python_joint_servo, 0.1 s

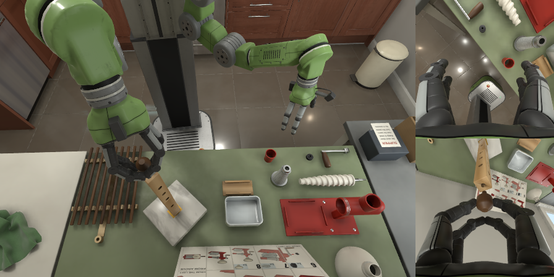R joints -21 47 57 35 116 150 31, 659 12 466, 42 12 -90, -28 96 0, 23, tips 19 -19 146, 18 20 146, -18 5 141, -18 -5 141. L joints 43 -22 86 58 124 143 -144, 402 490 210, 15 13 -98, 71 -71 2, 126, tips 18 74 147, 18 -74 147, -18 -74 147, -18 74 147. Torso joints 688. Base. Camera 831 125 854, -50 4 -86, 11 99 -2
right.servo_j([-0.358, 0.817, 1.000, 0.617, 2.027, 2.620, 0.546])
right.gripper.move(0.023)
right.move_thumb(0.019, -0.019, 0.146)
right.move_index(0.018, 0.020, 0.146)
right.move_middle(-0.018, 0.005, 0.141)
right.move_ring(-0.018, -0.005, 0.141)
left.servo_j([0.744, -0.382, 1.493, 1.020, 2.165, 2.503, -2.510])
left.gripper.move(0.126)
left.move_thumb(0.018, 0.074, 0.147)
left.move_index(0.018, -0.074, 0.147)
left.move_middle(-0.018, -0.074, 0.147)
left.move_ring(-0.018, 0.074, 0.147)
torso.move(0.688)
base.move(0.000, 0.000, 0.000)

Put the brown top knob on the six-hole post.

right.servo_j([-0.358, 0.802, 0.997, 0.633, 2.034, 2.614, 0.553])
right.gripper.move(0.008)
right.move_thumb(0.019, 0.001, 0.137)
right.move_index(0.018, -0.009, 0.133)
right.move_middle(-0.018, -0.008, 0.134)
right.move_ring(-0.018, 0.006, 0.135)
